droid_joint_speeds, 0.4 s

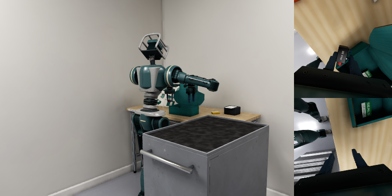R joints 61 58 -66 135 77 -99 -18, 322 -204 178, 2 1 -100, 100 1 2, 55. L joints 78 39 -89 103 -104 87 -76, 455 160 134, 4 4 -100, 65 -76 0, 36. Torso joints 496. Base. Camera -1516 -1424 533, 71 69 -14, 70 -72 -3

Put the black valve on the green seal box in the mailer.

[0.00, 0.00, 0.00, 0.00, 0.00, 0.00, 0.00, 0.50, -0.09, -0.80, 0.04, -0.43, -0.10, 0.11, 1.25, 0.76, 0.000, 0.000, 0.000, 0.000]
